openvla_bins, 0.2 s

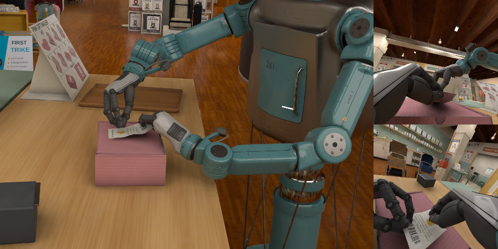R -170 -6 1340, 6 99 -9, -74 -1 -67, 0, tips 15 42 123, 21 52 126, 4 50 125. L -99 -5 1335, -61 -7 79, 59 63 51, 0, tips 16 -39 124, 21 -49 125, 4 -52 125. Base. Camera 1310, 6 -95 -31

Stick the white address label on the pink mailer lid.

128 136 131 128 128 128 0 129 129 128 128 128 128 128 128 128 128 128 128 128 128 128 0 128 128 128 128 128 128 128 128 128 128 128 128
